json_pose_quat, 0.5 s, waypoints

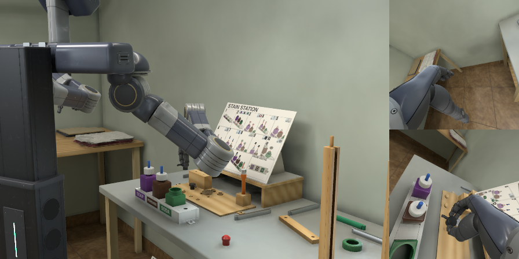R 459 -189 165, 1 0 -100, 79 62 0, 20, tips 15 28 124, 24 63 125, 6 63 125, -9 41 57, -21 41 52. L 543 457 329, 0 0 -100, -100 0 0, 96, tips 15 12 123, 21 -106 124, 4 -106 125, -13 -107 122, -28 -104 102. Base. Camera -936 -930 564, 88 44 -17, 45 -89 0
{"right": {"position": [0.459, -0.189, 0.165], "rotation": [0.003, 0.437, 0.899, 0.001], "gripper": 0.020, "thumb": [0.015, 0.028, 0.124], "index": [0.024, 0.063, 0.125], "middle": [0.006, 0.063, 0.125], "ring": [-0.009, 0.041, 0.057], "little": [-0.021, 0.041, 0.052]}, "left": {"position": [0.543, 0.457, 0.329], "rotation": [0.001, 0.707, -0.707, -0.001], "gripper": 0.096, "thumb": [0.015, 0.012, 0.123], "index": [0.021, -0.106, 0.124], "middle": [0.004, -0.106, 0.125], "ring": [-0.013, -0.107, 0.122], "little": [-0.028, -0.104, 0.102]}, "base": [0.000, 0.000, 0.000]}

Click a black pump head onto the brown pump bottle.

{"right": {"position": [0.408, -0.126, 0.198], "rotation": [-0.002, 0.274, 0.962, 0.001], "gripper": 0.005, "thumb": [0.015, 0.040, 0.121], "index": [0.023, 0.057, 0.123], "middle": [0.006, 0.057, 0.122], "ring": [-0.010, 0.041, 0.057]}}
